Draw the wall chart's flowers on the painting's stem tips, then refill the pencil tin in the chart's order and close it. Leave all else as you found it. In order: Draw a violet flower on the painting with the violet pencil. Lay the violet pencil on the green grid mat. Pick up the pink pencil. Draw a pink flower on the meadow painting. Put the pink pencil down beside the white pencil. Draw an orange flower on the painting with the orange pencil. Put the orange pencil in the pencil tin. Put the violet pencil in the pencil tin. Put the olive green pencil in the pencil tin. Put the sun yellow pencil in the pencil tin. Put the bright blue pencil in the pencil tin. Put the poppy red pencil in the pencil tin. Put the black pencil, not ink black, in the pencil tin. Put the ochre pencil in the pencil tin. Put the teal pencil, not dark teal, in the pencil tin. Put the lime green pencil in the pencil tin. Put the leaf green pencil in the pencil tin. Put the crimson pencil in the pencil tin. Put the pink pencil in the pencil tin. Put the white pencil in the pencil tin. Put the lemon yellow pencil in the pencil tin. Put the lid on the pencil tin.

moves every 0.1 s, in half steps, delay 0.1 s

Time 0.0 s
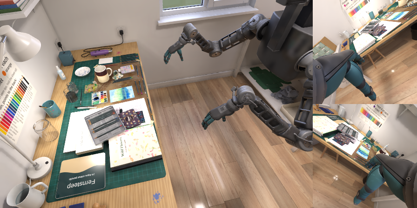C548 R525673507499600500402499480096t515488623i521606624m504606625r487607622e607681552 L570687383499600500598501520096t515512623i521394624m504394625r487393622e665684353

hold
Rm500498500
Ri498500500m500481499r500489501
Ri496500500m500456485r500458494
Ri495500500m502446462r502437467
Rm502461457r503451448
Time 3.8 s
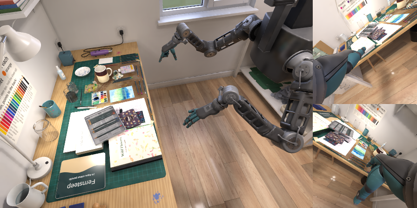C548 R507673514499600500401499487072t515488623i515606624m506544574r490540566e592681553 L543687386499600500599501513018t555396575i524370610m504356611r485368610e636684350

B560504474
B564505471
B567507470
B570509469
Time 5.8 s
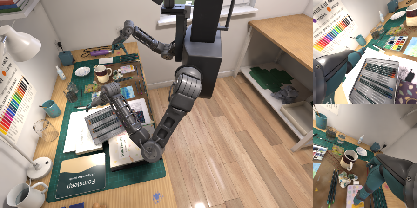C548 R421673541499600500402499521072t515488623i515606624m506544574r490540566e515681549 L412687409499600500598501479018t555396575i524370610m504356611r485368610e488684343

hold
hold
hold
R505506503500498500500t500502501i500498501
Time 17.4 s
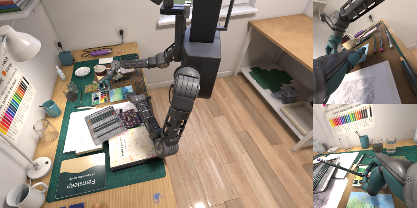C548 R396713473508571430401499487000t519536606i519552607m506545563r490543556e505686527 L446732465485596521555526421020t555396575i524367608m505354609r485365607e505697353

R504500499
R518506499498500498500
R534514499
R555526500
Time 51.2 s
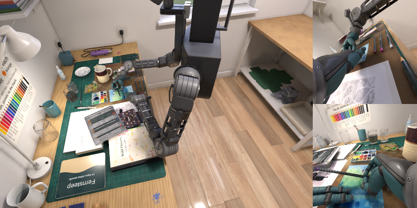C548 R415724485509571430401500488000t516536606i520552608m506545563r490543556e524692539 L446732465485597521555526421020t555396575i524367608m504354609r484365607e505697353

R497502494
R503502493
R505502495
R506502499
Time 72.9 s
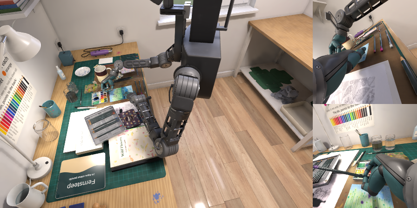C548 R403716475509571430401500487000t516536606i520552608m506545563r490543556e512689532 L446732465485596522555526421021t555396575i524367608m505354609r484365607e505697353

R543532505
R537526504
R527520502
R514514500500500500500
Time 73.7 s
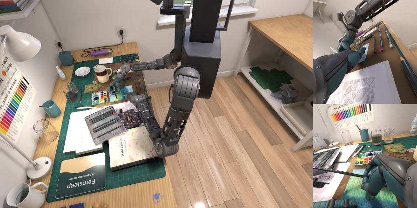C548 R411724477509571430401500488000t516536606i520552608m506545563r490543556e520693534 L446732465485596522555526421021t555396575i524367608m505354609r484365607e505697353

hold
hold
R502502500
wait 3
R502502498
R501502496
R503502493
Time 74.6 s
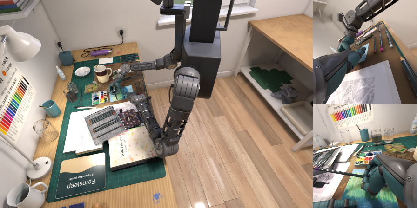C548 R411724477509571430401500488000t516536606i520552608m506545563r490543556e520693534 L446732465485596522555526421021t555396575i524367608m505354609r484365607e505697353

R505502495
R508502499
R507502503
R503502504
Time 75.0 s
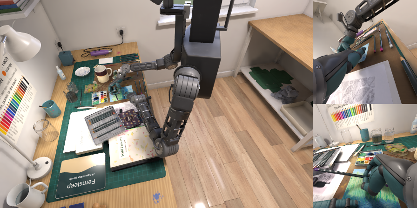C548 R412724476509571430401500488000t516536606i520552608m506545563r490543556e521693534 L446732465485596522555526421021t555396575i524367608m505354609r484365607e505697353

R500502502
R498502498
R499502496
R503502493
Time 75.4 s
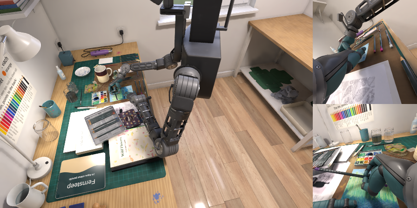C548 R411724476509571430401500488000t516536606i520552607m506545563r490543556e520693533 L446732465485596522555526421021t555396575i524367608m505354609r485365607e505697353

R507502495
R508502499
R507502503
R503502504
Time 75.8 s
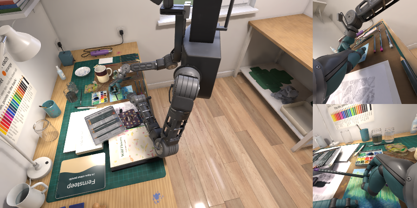C548 R412724476509571430401500488000t516536606i520552608m506545563r490543556e521693534 L446732465485596522555526421021t555396575i524367608m505354609r484365607e505697353

R499502504
R496500501
R497502494
R503502491
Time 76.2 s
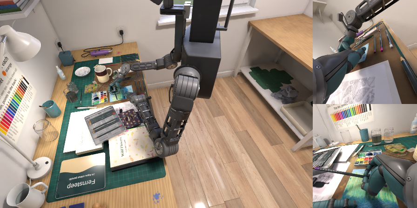C548 R411724477509571430401500488000t516536606i520552608m506545563r490543556e520693533 L446732465485596522555526421021t555396575i524366608m505354609r484365607e505697353

R507502493
R510502498
R509502503
R503502506
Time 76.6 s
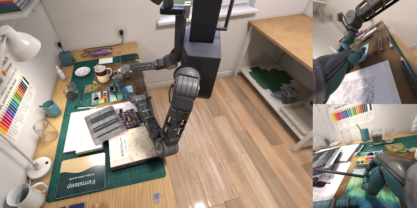C548 R412724476509571430401500488000t516536606i520552608m506545563r490543556e521693534 L446732465485596522555526421021t555396575i524366608m505354609r485365607e505697353

R499502504
R496502501
R497502494
R503502491
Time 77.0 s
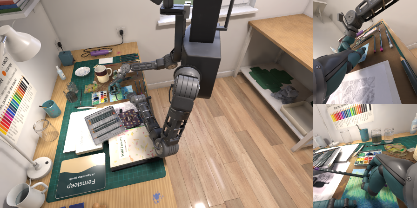C548 R411724477509571430401500488000t516536606i520552607m506545563r490543556e520693533 L446732465485596522555526421021t555396575i524366608m505354609r485365607e505697353

R507502493
R508502497
R505502503
R503502504
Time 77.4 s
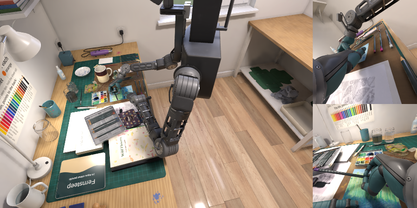C548 R412724476509571430401500488000t516536606i520552608m506545563r490543556e520693533 L446732465485596522555526421021t555396575i524366608m505354609r485365607e505697353

hold
hold
R500502498
hold
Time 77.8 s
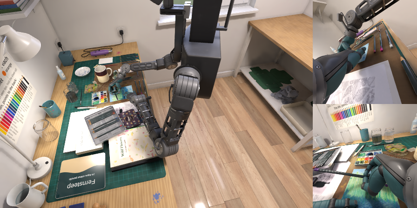C548 R411724476509571430401500488000t516536606i520552608m506545563r490543556e520693533 L446732465485596522555526421021t555396575i524366608m505354609r485365607e505697353

R504502497
R508502497
R508502499
R507502503
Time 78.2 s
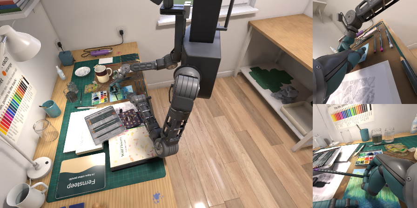C548 R412724476509571430401500488000t516536606i520552608m506545563r490543556e521693534 L446732465485596522555526421021t555396575i524366608m505354609r485365607e505697353

R503502506
R499502504
R496502499
R497502494
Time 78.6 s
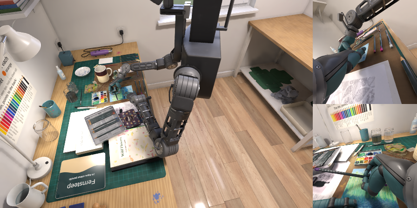C548 R411724477509571430401500488000t516536606i520552607m506545563r490543556e520693534 L446732465485596522555526421021t555396575i524366608m505354609r485365607e505697353

R503502491
R509502493
R512502498
R509502505
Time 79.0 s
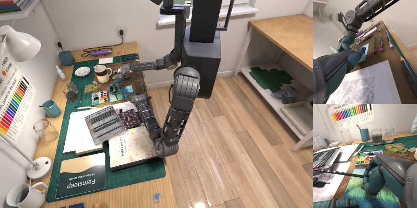C548 R412724476509571430401500488000t516536606i520552608m506545563r490543556e521693534 L446732465485596522555526421021t555396575i524366608m505354609r485365607e505697353

R503502508
R497502505
R494500499
R495502493
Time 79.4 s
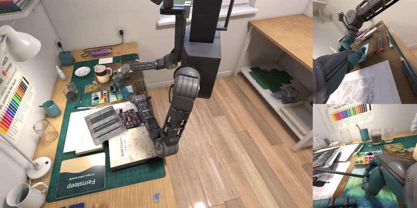C548 R411724477509571430401500488000t516536606i520552608m506545563r490543556e520693534 L446732465485596522555526421021t555396575i524366608m505354609r485365607e505697353

R502502490
R509502491e505500505
R512502498
R511502506
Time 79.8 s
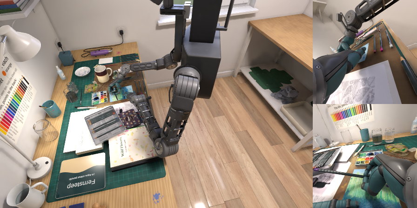C548 R412724476509571430401500488000t516536606i520552608m506545563r490543556e520693534 L446732465485596522555526421021t555396575i524366608m505354609r485365607e505697353

R504502510
R495502509
R492500499
R495502491
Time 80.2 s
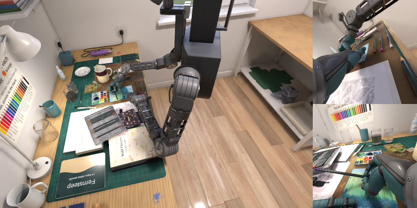C548 R411724477509571430401500488000t516536606i520552608m506545563r490543556e520693534 L446732465485596522555526421021t555396575i524366608m505354609r484365607e505697353

R504502487
R511502490
R514502498
R511502506
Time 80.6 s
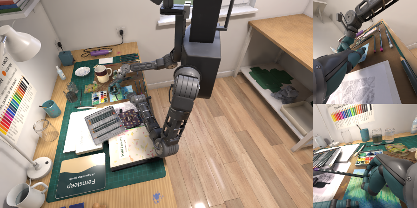C548 R412724476509571430401500488000t516536606i520552608m506545563r490543556e521693534 L446732465485596522555526421021t555396575i524366608m505354609r485365607e505697353

R504502512
R495502509
R490502500
R493502491
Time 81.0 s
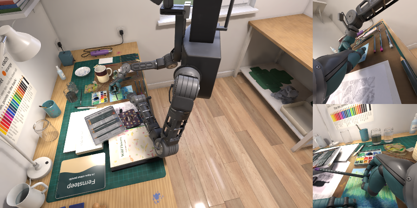C548 R411724477509571430401500488000t516536606i520552608m506545563r490543556e520693534 L446732465485596522555526421021t555396575i524366608m505354609r484365607e505697353

R502502488
R512502488
R516502498
R513502506
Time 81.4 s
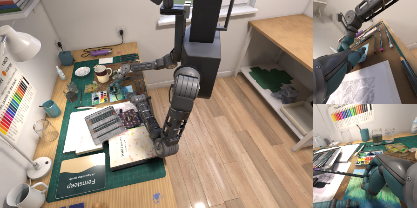C548 R412724476509571430401500488000t516536606i520552608m506545563r490543556e521693534 L446732465485596522555526421021t555396575i524366608m505354609r485365607e505697353

R502502510
R495502507
R494500499
R497502494
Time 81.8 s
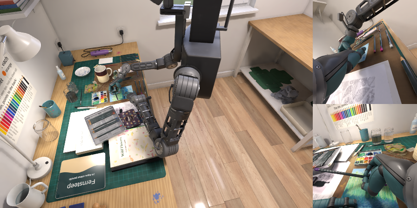C548 R411724477509571430401500488000t516536606i520552608m506545563r490543556e520693534 L446732465485596522555526421021t555396575i524366608m505354609r485365607e505697353

R503502491
R505502495
R508502499
R506502501
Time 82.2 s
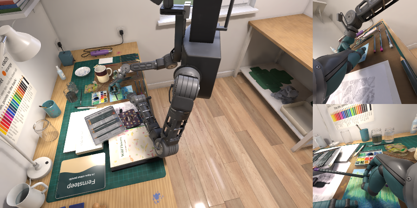C548 R412724476509571430401500488000t516536606i520552608m506545563r490543556e520693534 L446732465485596522555526421021t555396575i524366608m505354609r485365607e505697353

R503502504
R500502502
R500502500
R501502496
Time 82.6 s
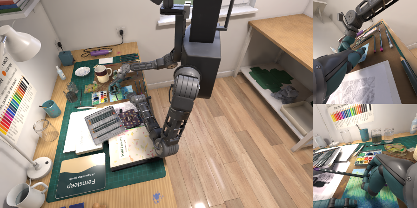C548 R412724477509571430401500488000t516536606i520552608m506545563r490543556e520693534 L446732465485596522555526421021t555396575i524366608m505354609r485365607e505697353

R504502497
R506502499
R506498499
R504496499
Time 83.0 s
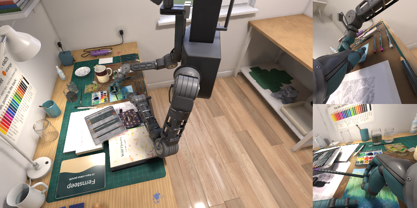C548 R412724476509571430401500488000t516536606i520552608m506545563r490543556e521693534 L446732465485596522555526421021t555396575i524366608m505354609r485365607e505697353

R502492500
R502488500
hold
hold
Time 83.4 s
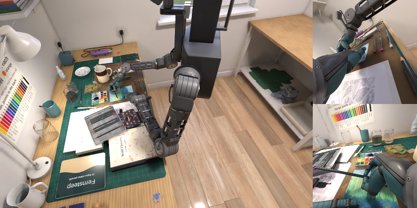C548 R412722477509571430401500488000t516536606i520552608m506545563r490543556e520693535 L446732465485596522555526421021t555396575i524366608m505354609r485365607e505697353

hold
R502502486
R502502473
R503502465
R502502463
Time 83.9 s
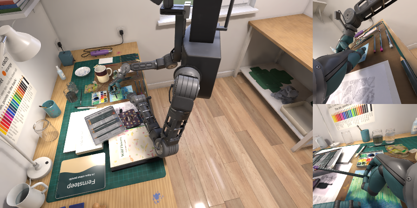C548 R412722473509571430401500488000t516536606i520552608m506545563r490543556e520693533 L446732465485596522555526421021t555396575i524366608m505354609r484365607e505697353

R503504467
R502504475
R502506488
R503506493
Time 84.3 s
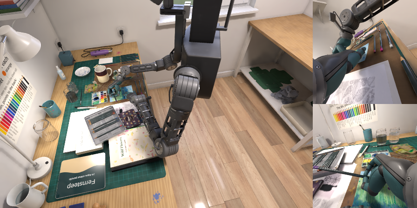C548 R412722467509571430401500488000t516536606i520552608m506545563r490543556e519694531 L446732465485596522555526421021t555396575i524366608m505354609r484365607e505697353

R504506499
R504506499
R502504500
hold
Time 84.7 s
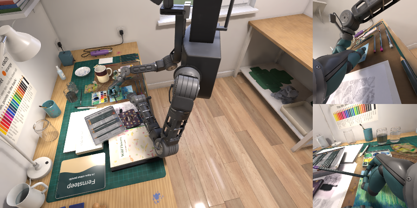C548 R412723467509571430401500488000t516536606i520552608m506545563r490543556e519694530 L446732465485596522555526421021t555396575i524366608m505354609r484365607e505697353

hold
hold
hold
R500502500
hold
